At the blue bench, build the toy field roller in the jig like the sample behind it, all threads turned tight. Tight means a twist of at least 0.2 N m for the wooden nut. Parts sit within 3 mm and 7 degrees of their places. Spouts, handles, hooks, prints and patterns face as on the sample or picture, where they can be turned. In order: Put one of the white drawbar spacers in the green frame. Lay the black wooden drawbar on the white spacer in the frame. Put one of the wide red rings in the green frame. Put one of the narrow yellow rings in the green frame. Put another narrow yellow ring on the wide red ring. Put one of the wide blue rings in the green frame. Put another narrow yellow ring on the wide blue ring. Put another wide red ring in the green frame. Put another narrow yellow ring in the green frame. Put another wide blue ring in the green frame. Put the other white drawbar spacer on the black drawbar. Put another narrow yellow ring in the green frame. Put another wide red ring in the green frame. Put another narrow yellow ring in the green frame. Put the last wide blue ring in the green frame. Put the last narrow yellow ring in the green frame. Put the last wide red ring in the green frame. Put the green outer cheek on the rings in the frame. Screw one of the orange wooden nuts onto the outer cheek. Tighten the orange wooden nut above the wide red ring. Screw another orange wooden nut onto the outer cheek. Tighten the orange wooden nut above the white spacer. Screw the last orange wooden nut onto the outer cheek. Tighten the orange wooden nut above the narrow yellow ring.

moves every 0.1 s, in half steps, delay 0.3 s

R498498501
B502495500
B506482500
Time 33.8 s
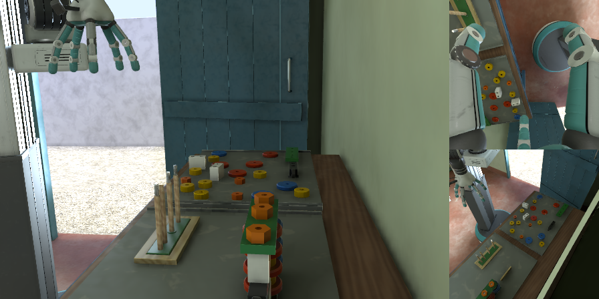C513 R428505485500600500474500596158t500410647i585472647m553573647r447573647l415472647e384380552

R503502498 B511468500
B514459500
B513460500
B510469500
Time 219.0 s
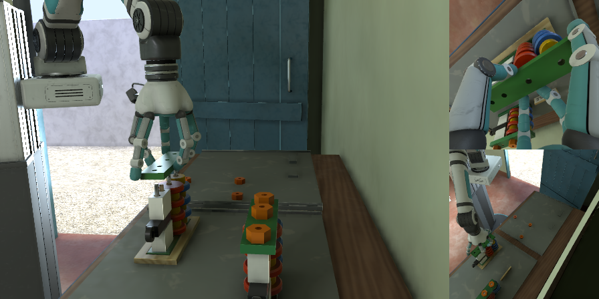C513 R472549438500600500599500487042t500470646i590471645m517523646r483523645l410471645e420431506

R500516500m502489497r499492498
R498514501
R498514501
R498518501
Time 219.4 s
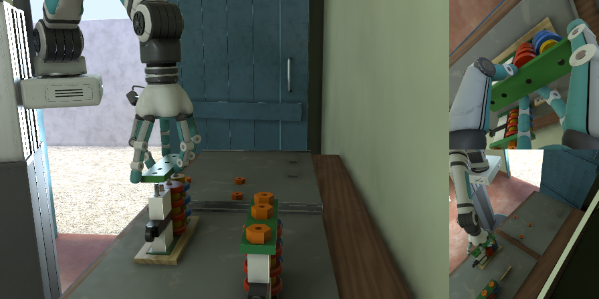C513 R473551437500600500599500487042t500470646i590471645m517523646r483523645l410471645e421433505

R499520503
R499518503
hold
R498500501
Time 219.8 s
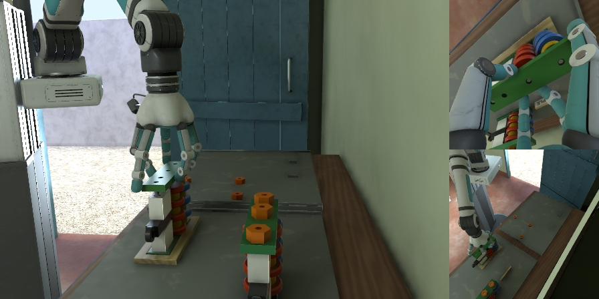C513 R473555437500600500599500487042t500470646i590470645m517523646r483523646l410471645e422434504

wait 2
R496500500
R494500499
hold
R494500499
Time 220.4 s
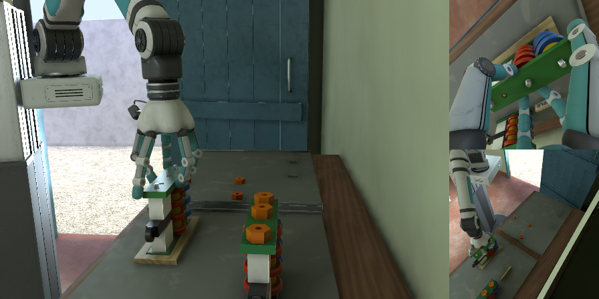C513 R473557438500600500599500487042t500470646i590470645m517523646r483523646l410471645e422436504

hold
hold
R498500501
R501500502
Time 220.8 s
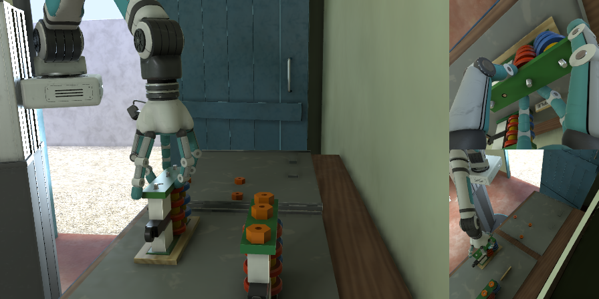C513 R472557437500600500599500487042t500470646i590470645m517523646r483523646l410471645e422436504

hold
hold
R499502503t500510495m499494498r500495498
Rt500503499i499500500m501497500r499498500
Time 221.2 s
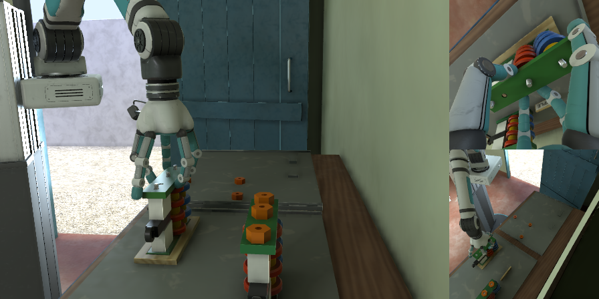C513 R473557437500600500599500486042t500470646i590470645m517523646r483523646l410471645e422436504

Rt500499500i500501500m501500500r499500500
Ri500501500m501500500r499500500
Ri500500501m501501500r499501500
R497496502t500499500
R497480502t500497500i499500501m502502500r498502500
R498464501t500493500i506498496m506507500r495506500l492497496
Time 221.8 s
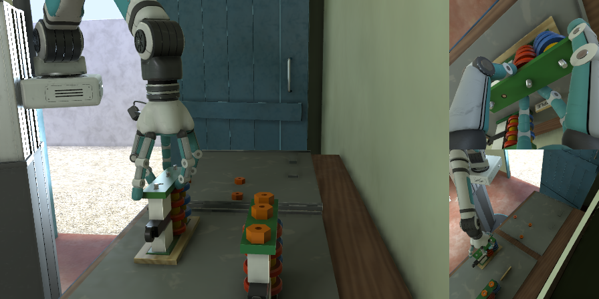C513 R473558437500600500599500487045t500468646i591470644m518524646r483524646l410471645e422436504

R498458501t500493500i510497494m506507500r495507500l487496492
R498462501i512496492m504505500l487496492
R498476501i512496491l488496491
Ri511497492m500501500l489496491
